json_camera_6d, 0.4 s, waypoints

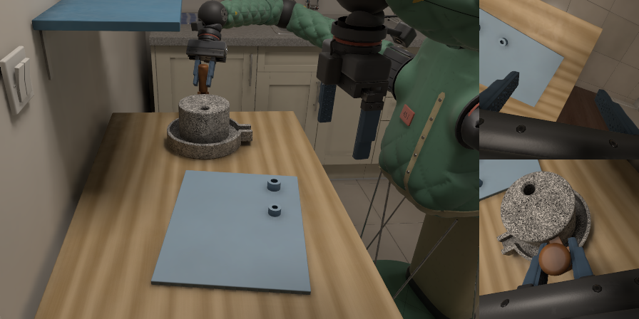R -108 -225 1250, -13 98 -16, -98 -11 14, 27. L 149 -42 627, -3 87 49, 24 49 -84, 110. Camera 571, 3 -87 -49
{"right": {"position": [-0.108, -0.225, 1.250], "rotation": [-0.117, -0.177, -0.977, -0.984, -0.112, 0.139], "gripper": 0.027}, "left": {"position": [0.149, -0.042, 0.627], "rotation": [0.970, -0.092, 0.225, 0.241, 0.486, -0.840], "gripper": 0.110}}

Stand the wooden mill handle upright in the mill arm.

{"right": {"position": [-0.108, -0.217, 1.255], "rotation": [-0.117, -0.178, -0.977, -0.984, -0.111, 0.139], "gripper": 0.000}, "left": {"position": [0.149, -0.042, 0.627], "rotation": [0.970, -0.092, 0.226, 0.242, 0.486, -0.840], "gripper": 0.110}}
